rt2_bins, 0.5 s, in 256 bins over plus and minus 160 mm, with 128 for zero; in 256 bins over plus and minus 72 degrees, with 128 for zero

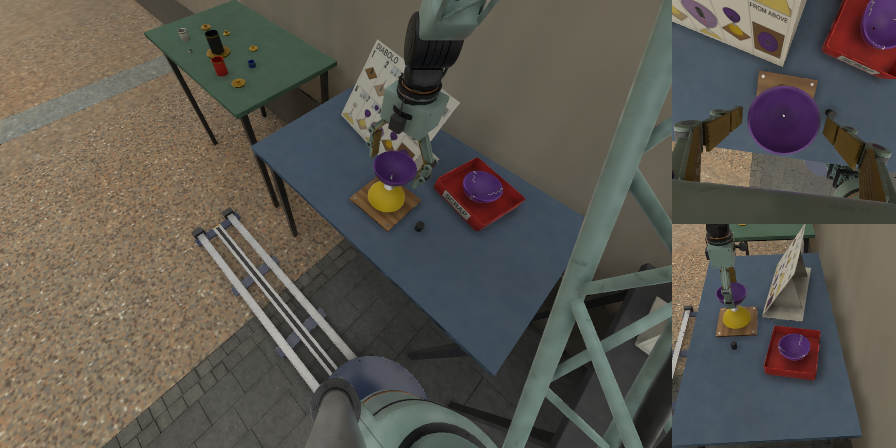R 502 517 174, 0 0 -100, 3 -100 0, 152. Camera 24 258 758, 33 35 -88, 73 -68 0

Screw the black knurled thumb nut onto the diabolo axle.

0 128 117 163 128 128 128 35
